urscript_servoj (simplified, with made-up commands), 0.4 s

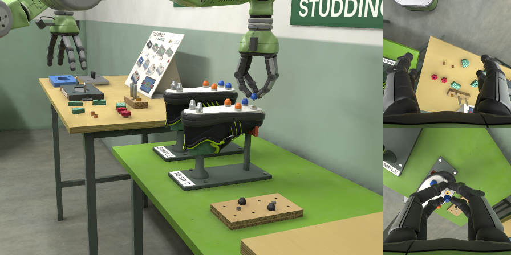R joints 6 45 43 7 141 116 -155, 676 -257 981, 0 0 -100, 35 -94 0, 0, tips 18 -7 146, 18 7 146, -18 14 147, -18 -14 147. L joints 21 -9 80 48 105 165 -6, 484 350 1006, 0 0 -100, 0 100 0, 126, tips 18 74 147, 18 -74 147, -18 -74 147, -18 74 147. Torso joints 748. Base. Camera -193 -936 1159, 67 70 -24, 73 -69 2
right: servoj([0.1001, 0.7880, 0.7493, 0.1142, 2.4650, 2.0243, -2.7051])
right: rq_move(255)
right: set_thumb([0.018, -0.007, 0.146])
right: set_index([0.018, 0.007, 0.146])
right: set_middle([-0.018, 0.014, 0.147])
right: set_ring([-0.018, -0.014, 0.147])
left: servoj([0.3643, -0.1642, 1.3923, 0.8368, 1.8309, 2.8773, -0.1006])
left: rq_move(0)
left: set_thumb([0.018, 0.074, 0.147])
left: set_index([0.018, -0.074, 0.147])
left: set_middle([-0.018, -0.074, 0.147])
left: set_ring([-0.018, 0.074, 0.147])
set_torso([0.748])
set_base([0.000, 0.000, 0.0000])

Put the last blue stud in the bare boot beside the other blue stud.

right: servoj([0.1018, 0.7745, 0.7633, 0.1164, 2.4640, 2.0246, -2.7075])
right: set_thumb([0.018, -0.005, 0.145])
right: set_index([0.018, 0.004, 0.144])
right: set_middle([-0.018, 0.008, 0.145])
right: set_ring([-0.018, -0.008, 0.145])
left: servoj([0.3641, -0.1625, 1.3910, 0.8360, 1.8311, 2.8770, -0.1002])
set_base([0.000, 0.000, -0.0005])
